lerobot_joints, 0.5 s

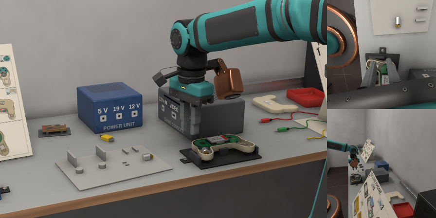R joints -6 -15 121 0 73 80, 492 47 92, 1 0 -100, 96 27 1, 24. Camera -591 572 542, 87 -37 -32, -39 -92 1
{"j1.pos": -6.3, "j2.pos": -14.8, "j3.pos": 121.1, "j4.pos": -0.2, "j5.pos": 73.2, "j6.pos": 80.4, "grip.pos": 22}

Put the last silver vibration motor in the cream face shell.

{"j1.pos": -10.1, "j2.pos": -13.1, "j3.pos": 119.2, "j4.pos": -0.2, "j5.pos": 73.5, "j6.pos": 60.4, "grip.pos": 22}
